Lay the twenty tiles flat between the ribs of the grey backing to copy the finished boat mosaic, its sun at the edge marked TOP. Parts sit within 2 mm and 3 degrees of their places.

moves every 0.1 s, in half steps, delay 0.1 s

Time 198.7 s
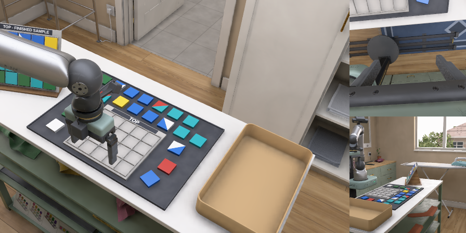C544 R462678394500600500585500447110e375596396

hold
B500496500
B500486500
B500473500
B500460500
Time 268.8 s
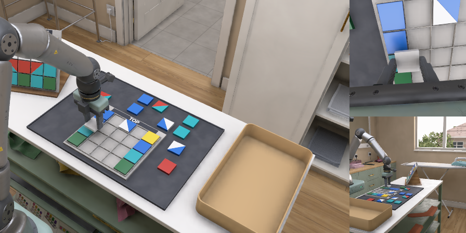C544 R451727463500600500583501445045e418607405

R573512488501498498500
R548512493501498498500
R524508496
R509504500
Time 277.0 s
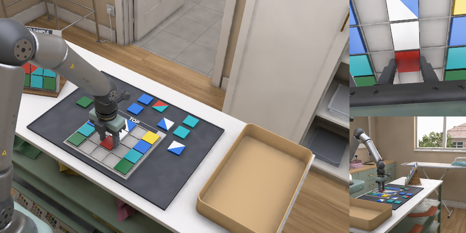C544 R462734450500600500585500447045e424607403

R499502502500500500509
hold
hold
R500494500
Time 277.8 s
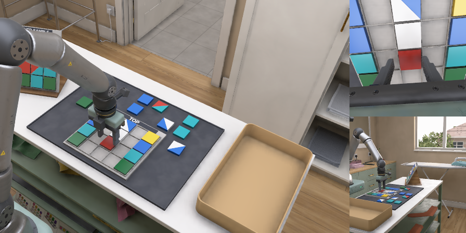C544 R461730451500600500585500447054e423606402

R466484559
R456494574
R452498583
R450502587
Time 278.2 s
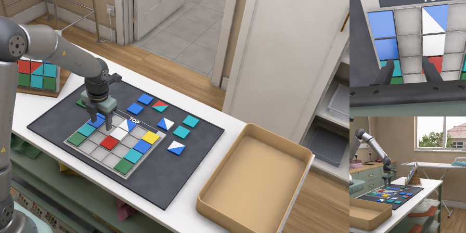C544 R453727466500600500585500447054e420607406

R449504588
R448508590e476536553
R448512590e475540555
R452514583e479540550
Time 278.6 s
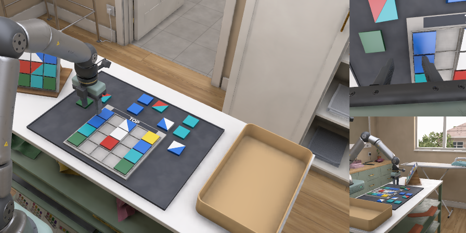C544 R441728485500600500585499447054e415614417

R461514570e483538543
R470514552
R480514535
R490508520502500501500
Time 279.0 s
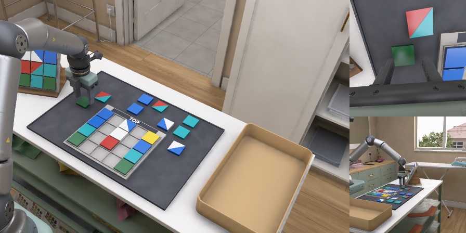C544 R433731499500600500585499447054e411623426

hold
hold
hold
hold
R501510498500498500500
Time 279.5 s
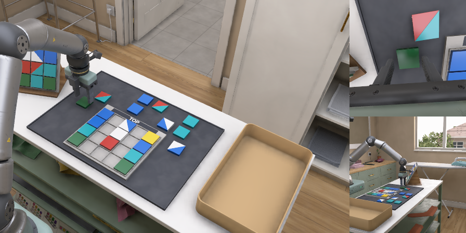C544 R432732501500600500585500447054e411624428

R502518496500496500500
R501518498
R501512498
hold
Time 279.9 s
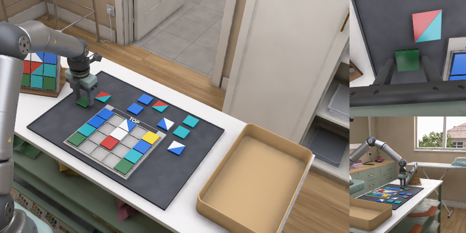C544 R432735501500600500586500448054e411625429

R502502501
hold
hold
R500500500500500500487
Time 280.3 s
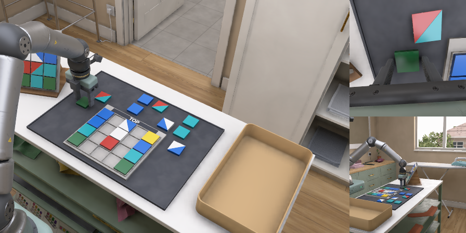C544 R433736501500600500586500448054e411625429

hold
hold
hold
R500498500
R500490496500500500494
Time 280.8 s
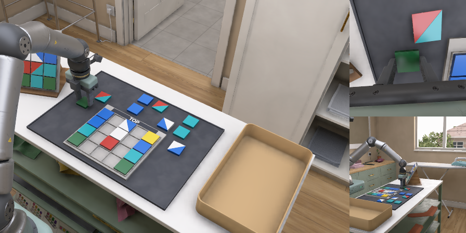C544 R433736501500600500586500448045e411625429

R502480492
R508468479
R514462462
R522470439
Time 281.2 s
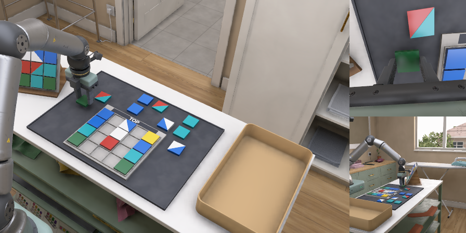C544 R434730497500600500586500448045e411622426

R529482420
R536490406
R539492396500502500500
R538496394
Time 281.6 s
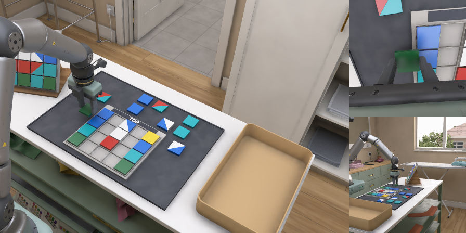C544 R441727479500600501586500448045e414613415

R539500392498502499500
R540504393
R539506396
R532510409
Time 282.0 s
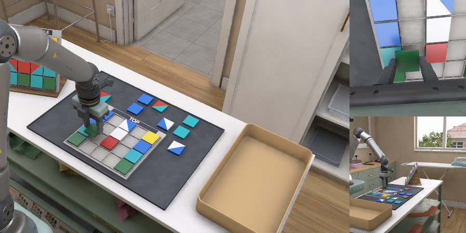C544 R449727455500600501585500447045e417604401

R527512424
R520510447
R513508469500502500500
R505504485
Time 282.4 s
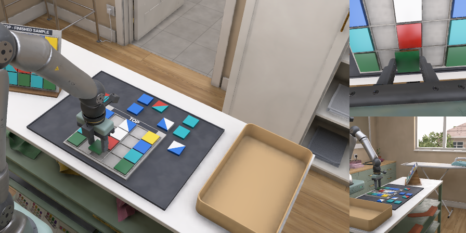C544 R455729440500600501585500447045e419601393

hold
R500500500
hold
R500502500
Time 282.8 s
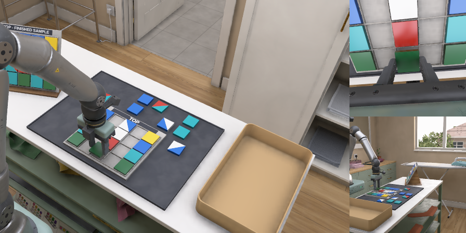C544 R455730439500600501584500446045e420601393

R500508500
R502514501
R502514501
R500512500
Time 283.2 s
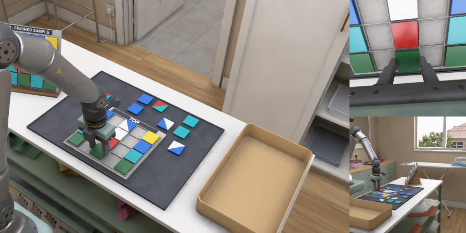C544 R455732439500600500585500447045e420602394

R500510500
R500508500
hold
hold
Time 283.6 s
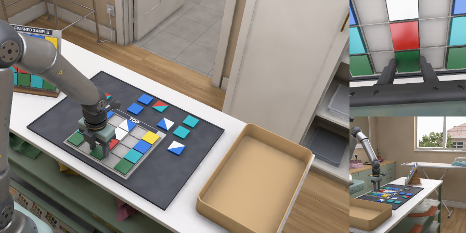C544 R455734439500600500584500446045e421603396

R500502500500500500514
R500502500500500500509
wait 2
R500498500
R501490503500498500500
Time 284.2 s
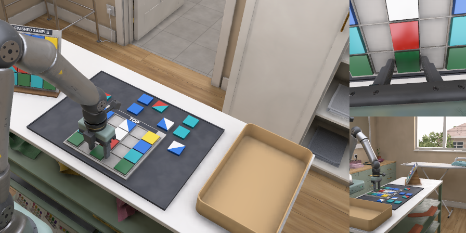C544 R455734439500600500584500446054e421603396

R504480506500494500500
R511474519500486500500
R518472536500476500500
R528480556498462499500
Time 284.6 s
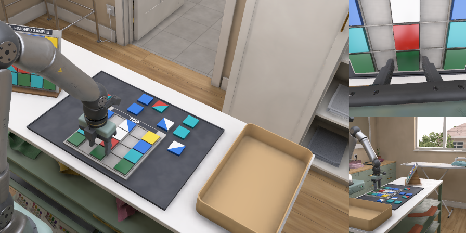C544 R456730441500600501587500451054e421602394

R537490574498450499500
R544496591500442500500
R549498598500436500500
R550500601500432500500e542546559
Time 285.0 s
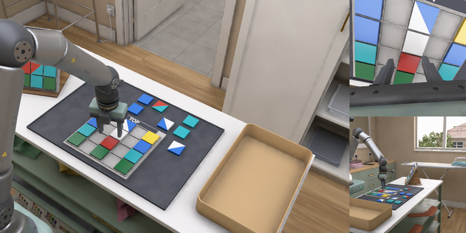C544 R464727457500600500599500486054e426607402

R550502601502432501500e543552557
R548506600502432501500
R550508601501432498500
R550510601501432498500
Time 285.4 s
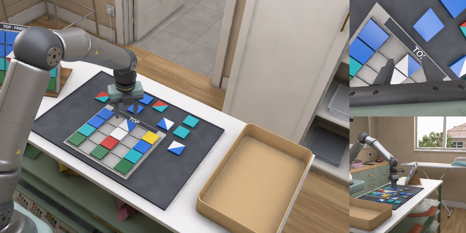C544 R475727479499600499593501537054e436619415

R549512598503434499500
R544514587503442499500
R533514572500452500500
R524514550500466500500
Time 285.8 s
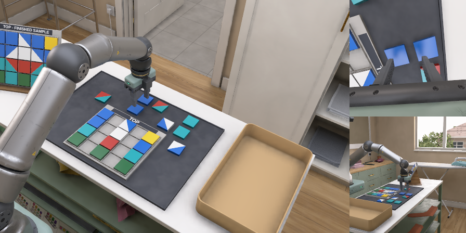C544 R486730501500600500564501577054e447637427

R516512530503480499500
R506504514503490499500
hold
hold
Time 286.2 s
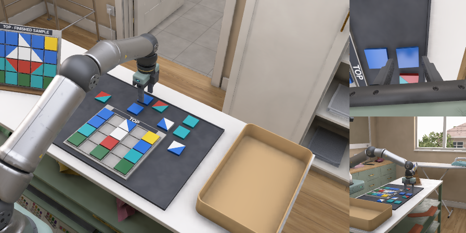C544 R489732508500600500548501588054e451647431

hold
R499510502500502500500
R499518502500504500500
R499518502
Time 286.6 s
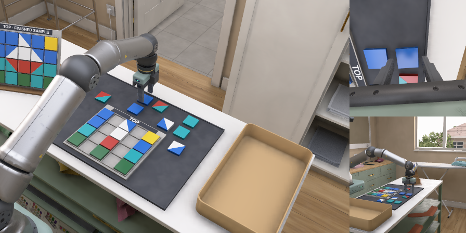C544 R489733509500600500549500587054e451647431

R500512500
hold
hold
hold
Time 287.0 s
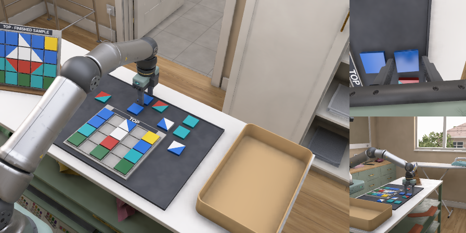C544 R489736509500600500550500587054e451648432

R500500500500500500487
hold
hold
hold
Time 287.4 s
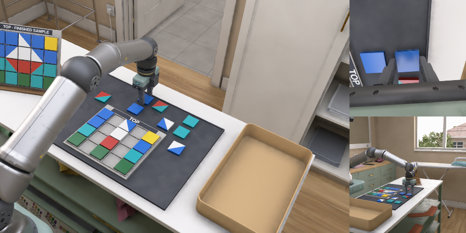C544 R489736509500600500550500587045e451648432

R498494499
R497486496500500500494
R490472488
R481462475500502500500
R469462460
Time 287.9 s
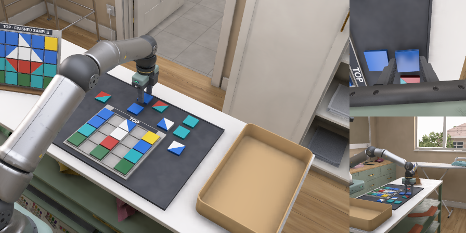C544 R488733507500600500550500587045e450645431

R455476442500502500500
R443488427
R434496418500504500500
R436502419
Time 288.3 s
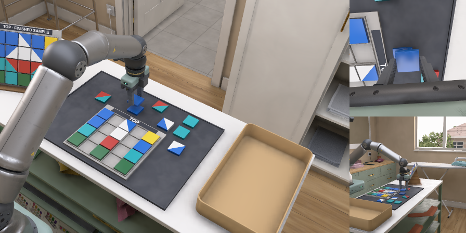C544 R479727495500600500551500586045e444628421

R444508429497502501500
R458512445
R473512464499502502500
R485508481
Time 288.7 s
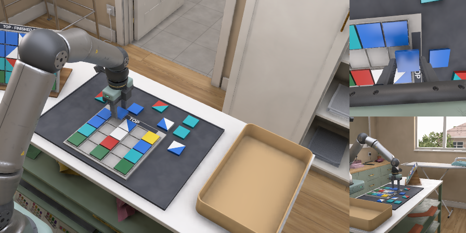C544 R467728480500600500553500585045e438617412

hold
hold
hold
R500508500
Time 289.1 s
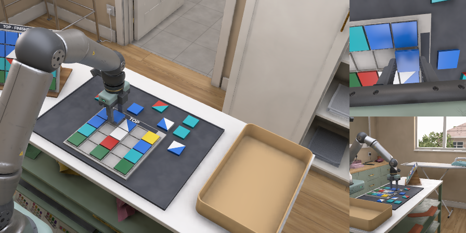C544 R465730477500600500554500584045e437616411

R500516500
R500516500
R500512500
R500510500
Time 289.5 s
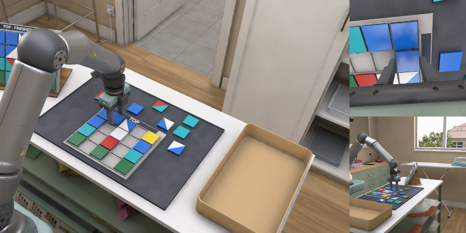C544 R465732477500600500554500584045e438617412

R500508500
hold
hold
R500502500500500500514
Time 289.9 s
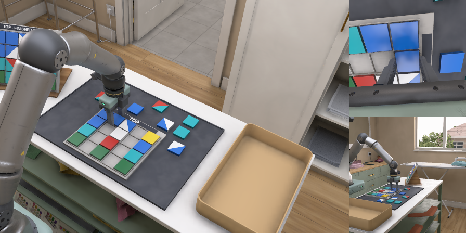C544 R465734477500600500553500585045e438617412

R500502500500500500509
hold
hold
R500494500
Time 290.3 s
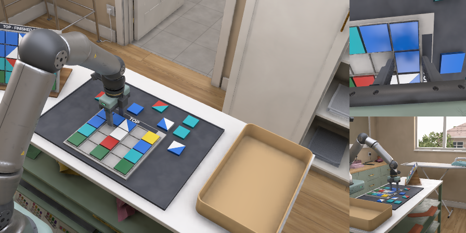C544 R465734477500600500553500585054e438618413

R499486502500502500500
R496478507500510500500
R492472516500520500500
R487476525500534500500
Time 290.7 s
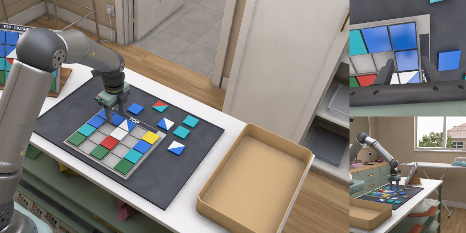C544 R464730478500600500558500581054e437617412

R482486536500550500500
R478496545500562500500
R474500552500570500500e464520540
R470502555500574500500
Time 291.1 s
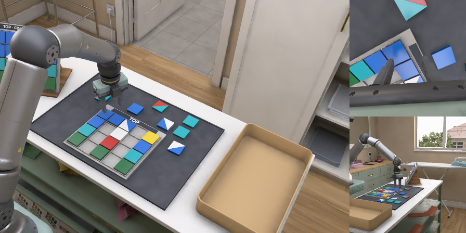C544 R460727487500600500586500551054e432618416

R470504556500574500500
R472508555500576500500
R473512554500576500500
R475512550500570500500
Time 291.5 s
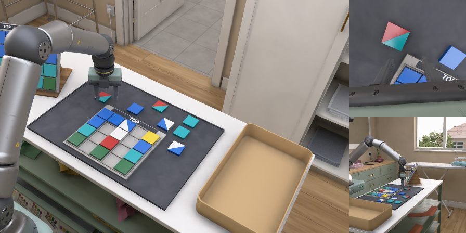C544 R453729499500600500600500495054e424624426

R478512545502560501500
R484512532502546501500
R490512520500530500500
R494508513500516500500
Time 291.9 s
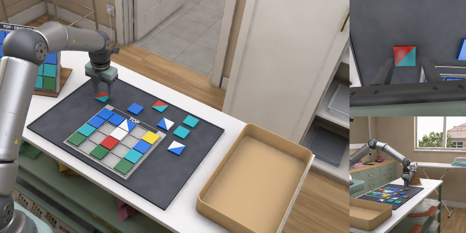C544 R449731508500600500590500455054e419631433

hold
hold
hold
hold
R501510498
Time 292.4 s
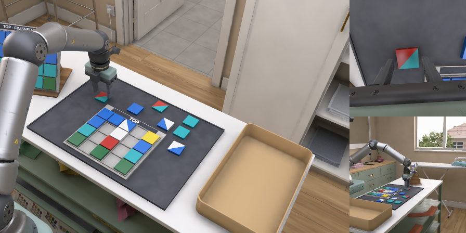C544 R449732509500600500587500451054e419632434

R501518498500498500500
R500518500
R500512500
hold
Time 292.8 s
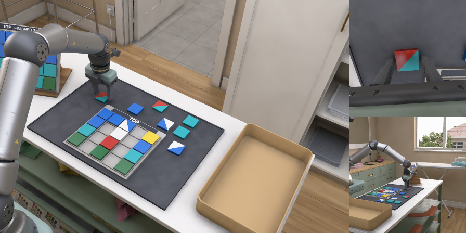C544 R449735509500600500588500452054e419633435

hold
hold
R500500500500500500487
hold
